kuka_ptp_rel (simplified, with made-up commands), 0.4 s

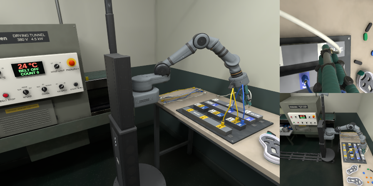R joints 1 33 46 86 -17 27 -78, 661 -334 950, 31 -30 -90, 65 -63 43, 16. Torso joints 792. Base. Camera -355 -874 1385, 39 86 -34, 90 -43 -5

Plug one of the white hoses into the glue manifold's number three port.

PTP_REL {A1 0.83, A2 -0.73, A3 1.00, A4 -0.57, A5 0.95, A6 0.10, A7 -0.85}
GRIP(0.0)
